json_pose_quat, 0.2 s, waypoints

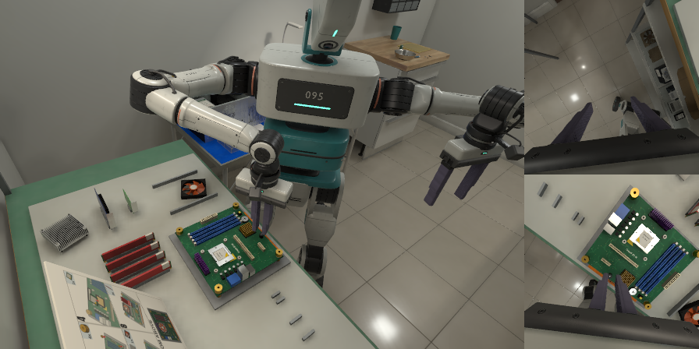R 398 -89 79, -1 1 -100, -25 -97 -1, 17. L 300 369 199, 0 0 -100, 45 -89 0, 90. Base. Camera 949 -44 703, -78 -7 -63, -15 99 7
{"right": {"position": [0.398, -0.089, 0.079], "rotation": [0.004, -0.992, 0.128, 0.005], "gripper": 0.017}, "left": {"position": [0.300, 0.369, 0.199], "rotation": [0.001, -0.973, -0.230, -0.001], "gripper": 0.090}, "base": [0.000, 0.000, 0.000]}

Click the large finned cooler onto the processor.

{"right": {"position": [0.405, -0.131, 0.089], "rotation": [0.004, -0.990, 0.138, 0.005], "gripper": 0.042}, "left": {"position": [0.300, 0.368, 0.199]}}
